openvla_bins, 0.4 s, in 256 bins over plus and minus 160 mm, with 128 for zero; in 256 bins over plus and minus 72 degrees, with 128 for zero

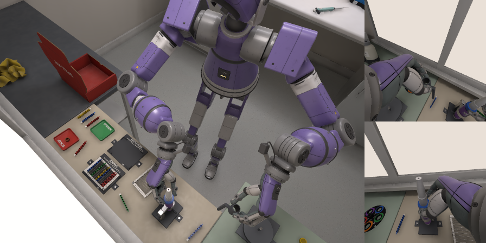R -46 253 753, 34 86 38, -81 48 -34, 17, tips 15 25 124, 16 70 126, 7 43 65, -10 41 57. L 154 246 635, -68 46 57, -10 -83 55, 20, tips 15 -29 125, 21 -64 125, 4 -64 125, -12 -60 122. Base. Camera 1737, 4 -55 -83

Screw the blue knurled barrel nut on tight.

129 127 128 125 161 179 6 128 128 128 128 128 128 128 129 127 128 128 128 128 128 128 128 128 128 14 128 128 128 128 128 128 128 128 128 128 128 128 128 128 128
